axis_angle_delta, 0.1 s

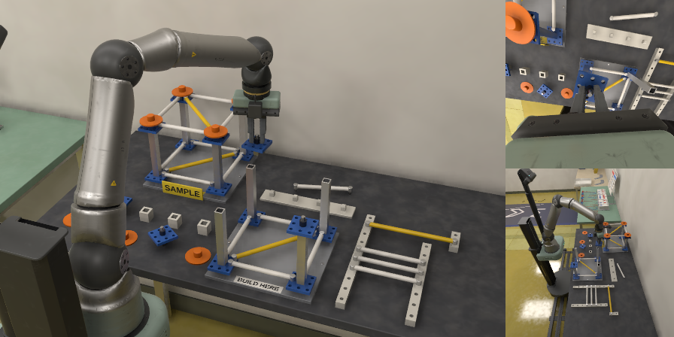R 529 -153 273, 0 1 -100, 25 -97 -1, 15. Base. Camera -714 -633 1032, 78 31 -54, 36 -93 -2

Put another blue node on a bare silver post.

position: -0.2 -5.2 0.7; rotation: -0.25 0.02 0.97 2.1; gripper: 0.0
